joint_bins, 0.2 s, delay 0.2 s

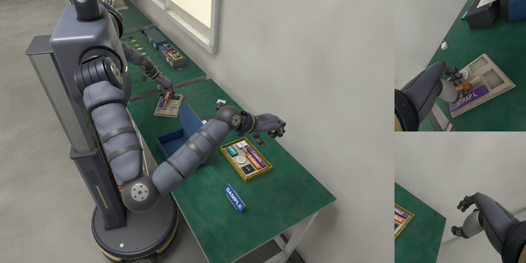R joints 18 57 -16 116 36 -53 18, 579 -331 1133, 41 -8 -91, 89 27 38, 48, tips 15 15 125, 23 78 125, 6 78 126, -10 40 66, -21 39 60. L joints -46 57 -1 114 36 -22 9, 288 356 853, 0 -1 -100, -94 34 0, 16, tips 15 -31 124, 23 -61 125, 6 -62 125, -10 -42 56, -22 -41 51. Torso joints 859. Base. Camera 205 -879 1753, 15 70 -69, 98 -21 1

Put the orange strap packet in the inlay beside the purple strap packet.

128 128 128 128 128 128 128 130 128 128 128 128 128 128 128 128 128 128 128 128 128 128 128 128 128 128 128 128 128 128 2 128 128 128 128 128 128 128 128 128 128 128 128 128 128 128 128 128 128 128
